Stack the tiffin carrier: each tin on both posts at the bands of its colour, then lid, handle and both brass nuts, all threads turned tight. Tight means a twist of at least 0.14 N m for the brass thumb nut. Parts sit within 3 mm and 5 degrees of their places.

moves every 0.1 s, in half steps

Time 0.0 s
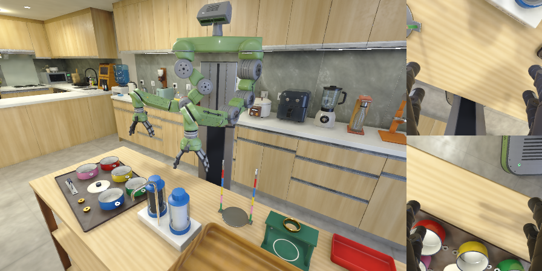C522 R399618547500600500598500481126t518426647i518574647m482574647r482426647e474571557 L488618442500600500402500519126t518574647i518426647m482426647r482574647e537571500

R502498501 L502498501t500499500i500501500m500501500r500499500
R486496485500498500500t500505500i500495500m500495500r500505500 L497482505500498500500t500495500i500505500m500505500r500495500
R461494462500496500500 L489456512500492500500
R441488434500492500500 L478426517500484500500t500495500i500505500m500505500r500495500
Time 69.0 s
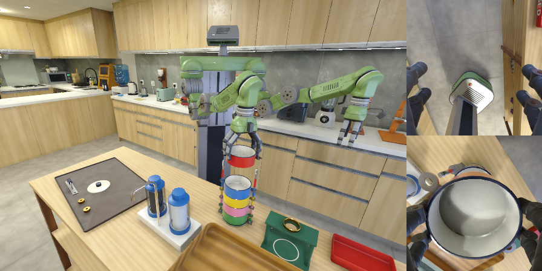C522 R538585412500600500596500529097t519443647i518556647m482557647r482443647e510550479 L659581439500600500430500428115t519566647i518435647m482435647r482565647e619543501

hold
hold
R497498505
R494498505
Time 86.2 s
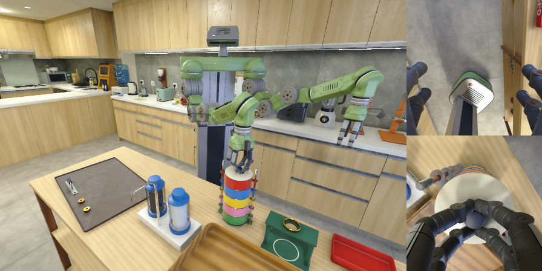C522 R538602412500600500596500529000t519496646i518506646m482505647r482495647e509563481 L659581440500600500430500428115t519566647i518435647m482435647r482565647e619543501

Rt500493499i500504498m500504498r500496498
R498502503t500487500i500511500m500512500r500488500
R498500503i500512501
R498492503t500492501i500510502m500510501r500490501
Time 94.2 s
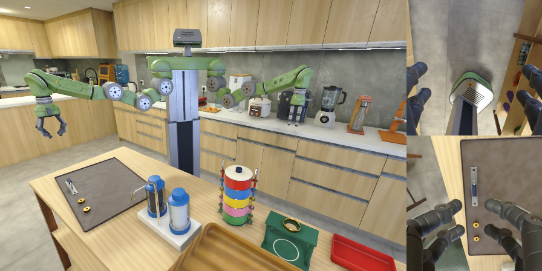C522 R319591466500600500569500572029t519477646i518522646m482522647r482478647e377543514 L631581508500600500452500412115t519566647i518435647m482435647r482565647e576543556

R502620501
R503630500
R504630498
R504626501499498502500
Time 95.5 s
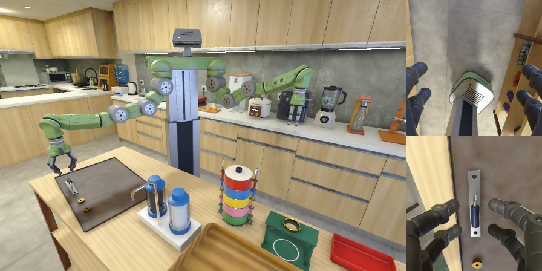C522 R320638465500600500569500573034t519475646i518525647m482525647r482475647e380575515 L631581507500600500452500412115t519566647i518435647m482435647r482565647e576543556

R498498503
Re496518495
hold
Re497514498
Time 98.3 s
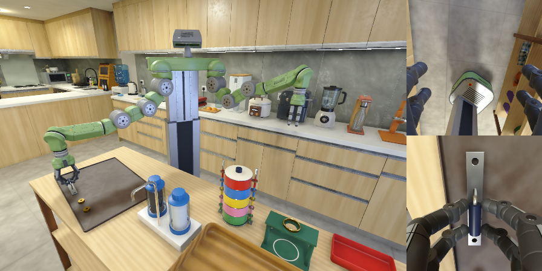C522 R325652460500600500569500573013t519487648i518516647m482515647r482485647e382583512 L631581507500600500452500412115t519566647i518435647m482435647r482565647e576543556

Rt500506498i500494498m500495498r500505498
R500496503t500512495i500487495m500488494r500512494
R502480504t500516493i500480492m500480491r500518491
R504458501t500515493i500478490m500479490r500519491
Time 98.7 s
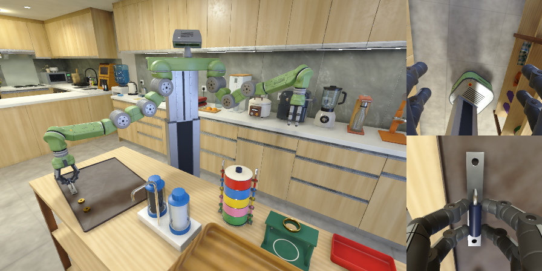C522 R325651460500600500569500573010t519489647i518515647m482514646r482487646e382583512 L631581507500600500452500412115t519566647i518435647m482435647r482565647e576543556

R519436491500502500500
R539420479i500479491m500480491
R563412466
R579408458
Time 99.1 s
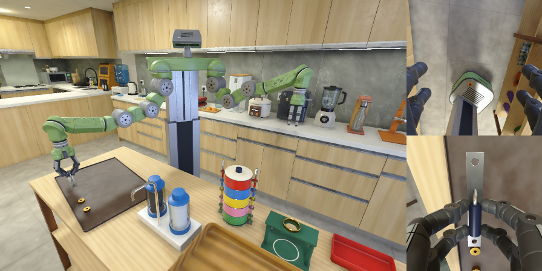C522 R333636456500600500569500572010t519489647i518515646m482513646r482487646e387580511 L631581507500600500452500412115t519566647i518435647m482435647r482565647e576543556

R591408452501502498500
R595412452
R598414452501502498500
R600416453
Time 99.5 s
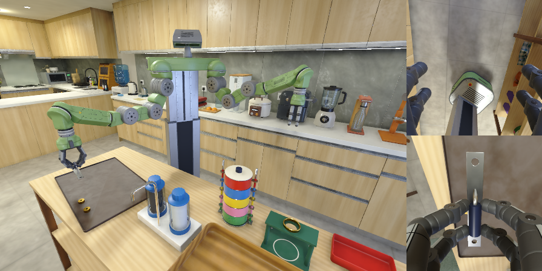C522 R352617445499600500570500571010t519489647i518515646m482513646r482487646e396574506 L631581507500600500452500412115t519566647i518435647m482435647r482565647e576543556

R602418453501504498500
R606422455
R608424454
R610428456498502499500
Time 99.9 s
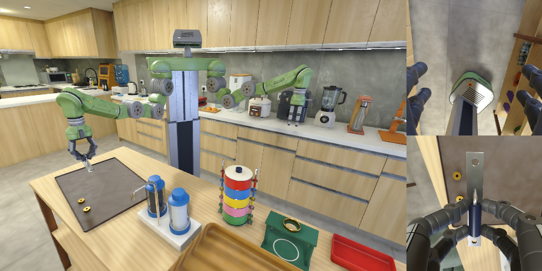C522 R374601435500600500572500570010t519489647i518515646m482513646r482487646e406563501 L631581507500600500452500412115t519566647i518435647m482435647r482565647e576543556

R611430458
R613434462501504498500
R616440465
R618444466500502500500e556446476 Le502502497
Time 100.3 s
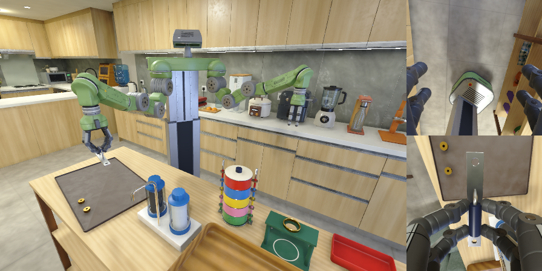C522 R398588426500600501573500568010t519489647i518515646m482513646r482487646e417552495 L631581507500600500452500412115t519566647i518435647m482435647r482565647e576543556

R622450469498502499500
R625456473498502499500
R630470479
R631476485500502500500
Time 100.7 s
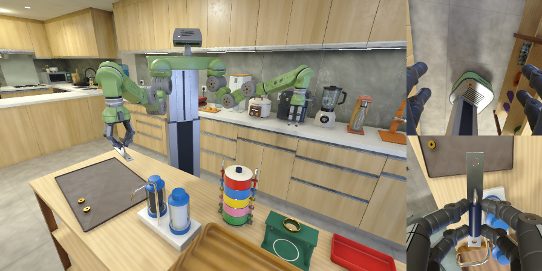C522 R425579419500600500574500567010t519489647i518515646m482513646r482487646e430544491 L631581507500600500452500412115t519566647i518435647m482435647r482565647e576543556

R628492495
R621504502498502499500
R596512509
R567514513
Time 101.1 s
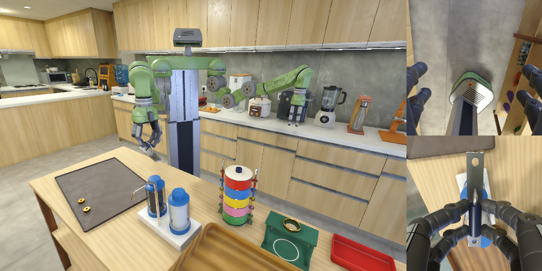C522 R450579418499600500575501566010t519489647i518515646m482513646r482487646e443545491 L632581507500600500452500412115t519566647i518435647m482435647r482565647e576543556

R532510510
R508502506
hold
hold
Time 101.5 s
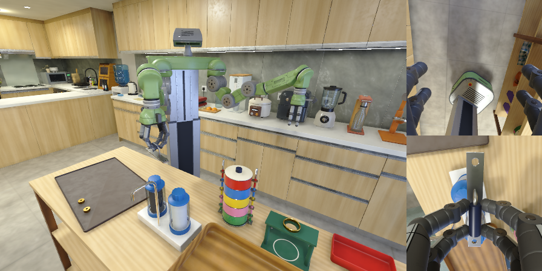C522 R455581419500600500575500566010t519489647i518515646m482513646r482487646e445546491 L631581508500600500452500412115t519566647i518435647m482435647r482565647e576543556

hold
hold
R498498503
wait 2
B501500504
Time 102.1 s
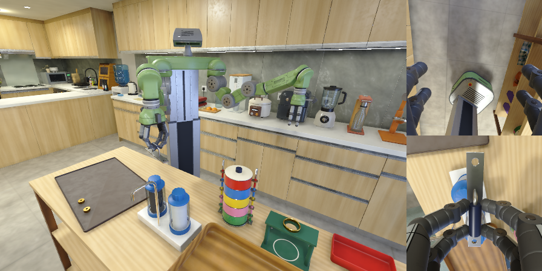C522 R455581419500600500575500566010t519489647i518515646m482513646r482487646e445546491 L631581508500600500452500412115t519566647i518435647m482435647r482565647e576543556

B504500516
B509499533
B514499549
R504500501 B517500560
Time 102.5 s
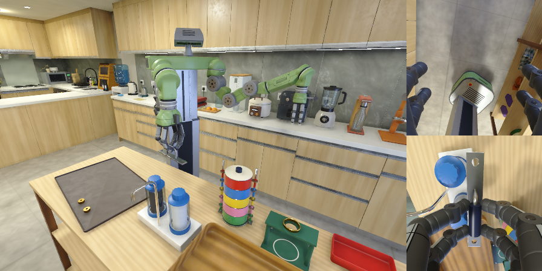C522 R475581415500600500567500574010t519489647i518515646m482513646r482487646e455546486 L641581522500600500462500408115t519566647i518435647m482435647r482565647e581543562

B518500566
B519500567
B518500563
B515500554
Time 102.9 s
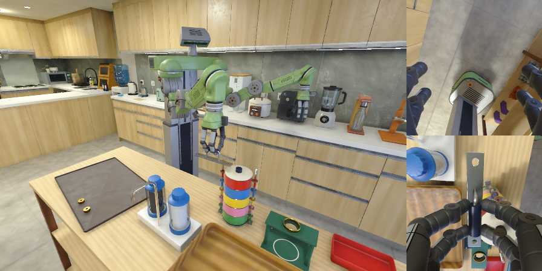C522 R515581412500600500552500585010t519489647i518515646m482513646r482487646e481546478 L658581548500600500480500402115t519566647i518435647m482435647r482565647e589543577

B510500541
B506500525
hold
hold
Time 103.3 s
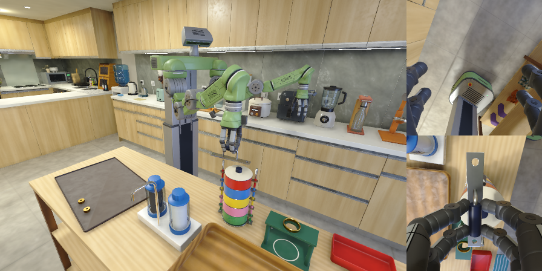C522 R527581413500600500547500589010t519489647i518515646m482513646r482487646e492546476 L661581558500600500486500401115t519566647i518435647m482435647r482565647e592543585

hold
hold
hold
hold
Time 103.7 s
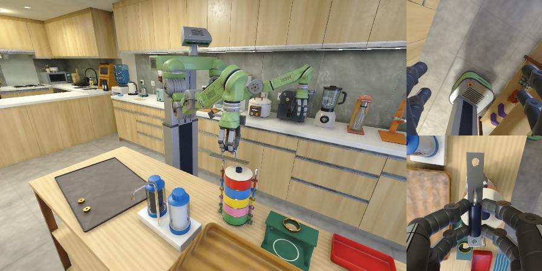C522 R527581413500600500547500588010t519489647i518515646m482513646r482487646e492546476 L661581558500600500486500401115t519566647i518435647m482435647r482565647e592543584

hold
hold
hold
R488504496500498500500
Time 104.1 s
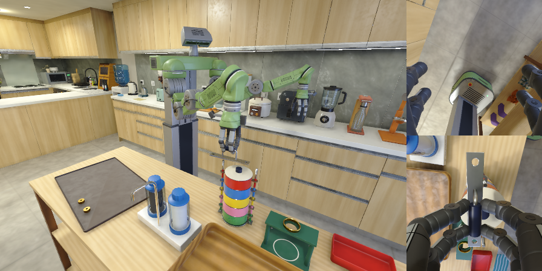C522 R527581413500600500546500589010t519489647i518515646m482513646r482487646e492546476 L661581558500600500486500401115t519566647i518435647m482435647r482565647e592543584

R481512492500494500500
R485510494
hold
hold
hold
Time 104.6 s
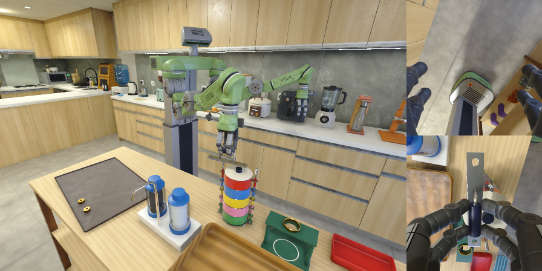C522 R525583411500600500544500590010t519489647i518515646m482513646r482487646e491548476 L661581558500600500486500401115t519566647i518435647m482435647r482565647e592543584

hold
hold
R499498504
hold
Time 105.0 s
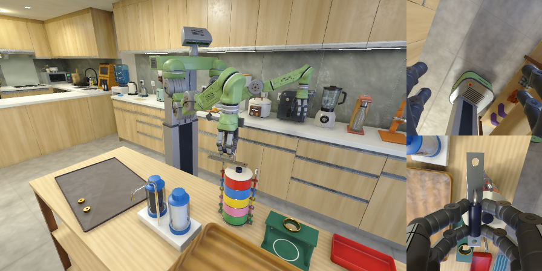C522 R525583411500600500544500590010t519489647i518515646m482513646r482487646e491548476 L661581558500600500486500401115t519566647i518435647m482435647r482565647e592543584

hold
hold
R518498503502500501500
R539500503
R550500506502500504500
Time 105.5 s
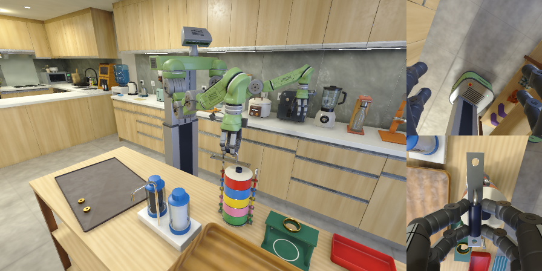C522 R529583411499600501544500590010t519489647i518515646m482513646r482487646e494547475 L661581558500600500486500401115t519566647i518435647m482435647r482565647e592543584

R549502508502500504500
R535504505e529494491
R519508504500500500500e516500494
R505512503e507506497
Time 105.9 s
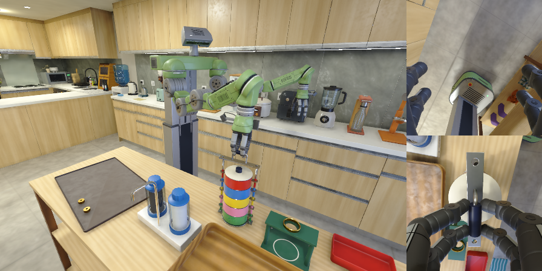C522 R537585412497600502544499590010t519489647i518515646m482513646r482487646e499545473 L661581558500600500486500401115t519566647i518435647m482435647r482565647e592543584

R498516503
R495522504
R496524502
R496518502
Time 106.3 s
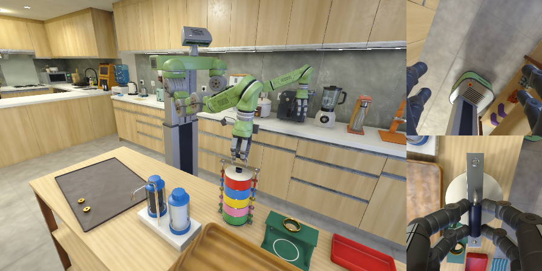C522 R537589412497600502544499590010t519489647i518515646m482513646r482487646e499549473 L661581558500600500486500401115t519566647i518435647m482435647r482565647e592543584

hold
hold
hold
Ri500479490r500518492
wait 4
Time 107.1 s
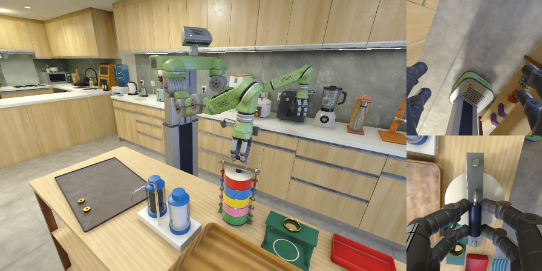C522 R537590412497600502544499590010t519489647i518515646m482513646r482487646e499550474 L661581558500600500486500401115t519566647i518435647m482435647r482565647e592543584

R495500504t500507497i500489496m500490497r500509497
Rt500501500i500499500m500499500r500501500
Rt500499500i500501500m500501500r500499500
R496498502t500499500i500501500m500501500r500499500
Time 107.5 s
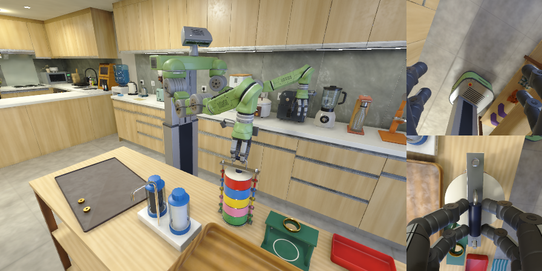C522 R537591412497600502544499590014t519487647i518517647m482515647r482486647e499550474 L661581558500600500486500401115t519566647i518435647m482435647r482565647e592543584

Rt500498499i500502499m500502499r500498499
R496496502t500498499i500502499m500502499r500498499
R498482503t500491500i500508500m500508500r500492500
R495466504t500492500i500507500
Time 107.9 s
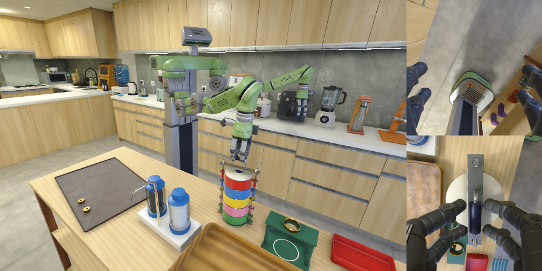C522 R537588412497600502544499590024t519481647i518521646m482520646r482481646e499549473 L661581558500600500486500401115t519566647i518435647m482435647r482565647e592543584

R484456501500498500500i500504500m500504500
R467456498500496500500i500499500m500501500r500498500
R431464493500490500500i500499500
R395480489500484500500
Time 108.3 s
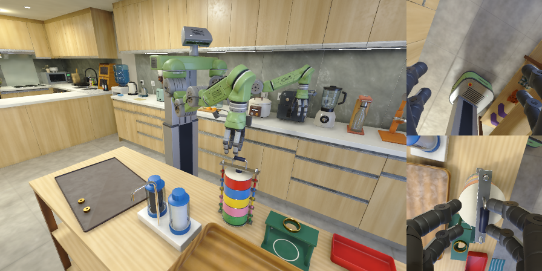C522 R527580411497600502539500592029t519478647i518523646m482522646r482478646e495542474 L661581558500600500486500401115t519566647i518435647m482435647r482565647e592543584

R372492487501480498500e433500504
R363498486501476498500e430506505
R362504483500474500500e433512501
R362508483500474500500e435516498
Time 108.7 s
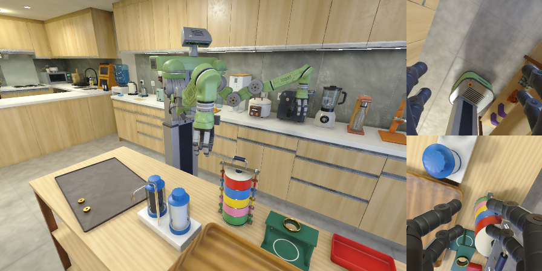C522 R499580407498600501523500597029t519478647i518523646m482522646r482478646e480543476 L661581558500600500486500401115t519566647i518435647m482435647r482565647e592543584

R363510486502472501500
R362510490502470501500
R363514493502468501500
R364518494500468500500
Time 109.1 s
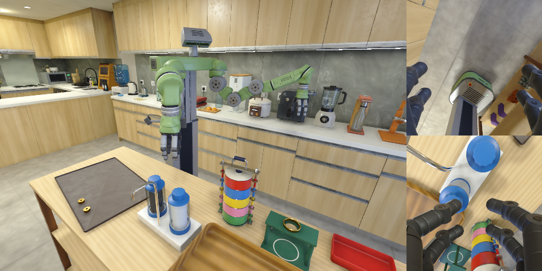C522 R470583404498600501501499600029t519478647i518523646m482522646r482478646e466546476 L661581558500600500486500401115t519566647i518435647m482435647r482565647e592543584

R364520494500468500500
R364524494500466500500
R367528497500466500500
R367532497500466500500
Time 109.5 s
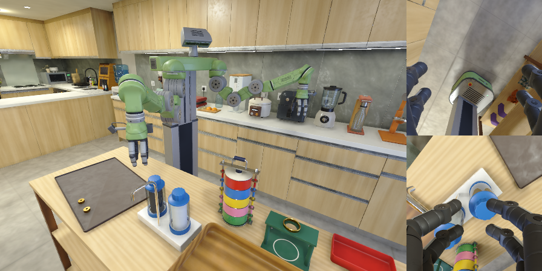C522 R441589403499600501476498597029t519478647i518523646m482522646r482478646e452549476 L661581558500600500486500401115t519566647i518435647m482435647r482565647e592543584

R370536501500468500500
R370540503498468499500
R372548505498466499500
R375552507497468500500
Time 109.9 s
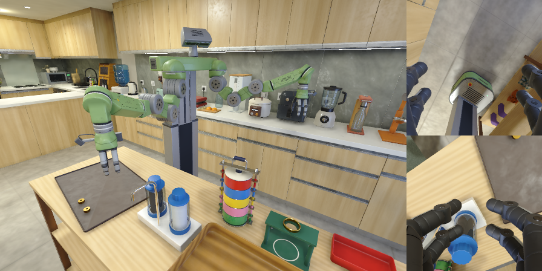C522 R413599403500600502453499588029t519478647i518523646m482522646r482478646e439552474 L661581558500600500486500401115t519566647i518435647m482435647r482565647e592543584

R380560510499468502500
R385568514499470502500
R391576518497470500500
R398584523497472500500
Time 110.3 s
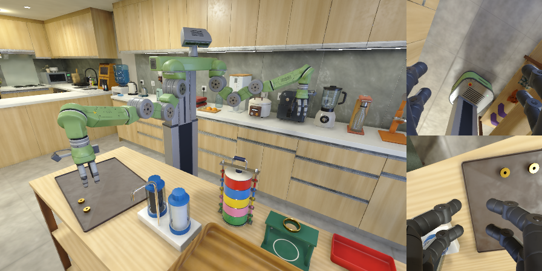C522 R389615406500600501434499575029t519478647i518523646m482522646r482478646e426557474 L660581558500600500486500401115t519566647i518435647m482435647r482565647e592543584

R410594530497474500500
R422600533497474500500
R439608538499476502500
R455608539499480502500
